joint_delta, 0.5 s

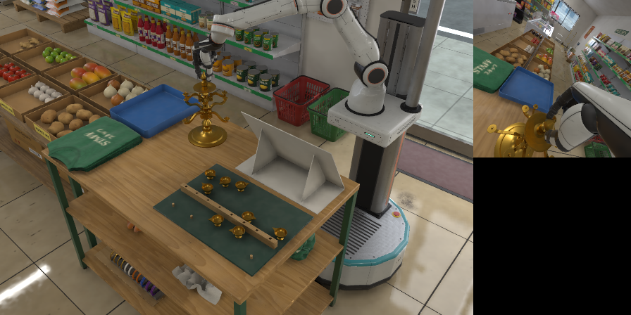R joints 40 29 77 -57 72 58, 520 -530 1134, 1 0 -100, -23 -97 0, 11, tips 14 44 177, 29 88 179, 9 63 99, -14 58 88, -31 57 79. Torso joints 585. Base. Camera 1700 793 2041, -57 -55 -61, -69 73 -1

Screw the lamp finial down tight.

R500500500500501499508t508494500i494506500m500500500r500500500l501501500 B500500500
